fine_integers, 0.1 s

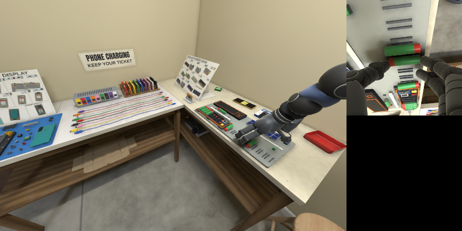R 648 -155 37, 22 30 -93, -68 73 8, 57, tips 0 -41 176, 15 41 178, -15 37 177. Camera 135 28 476, 74 31 -60, 38 -92 -1
64807,-15534,3740,-10082,26178,2936,5718,0,-4090,17634,1517,4105,17824,-1517,3651,17727

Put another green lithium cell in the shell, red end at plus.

64773,-15575,4349,-10088,26172,2936,3882,0,-2937,17446,1517,2972,17632,-1517,3099,17691
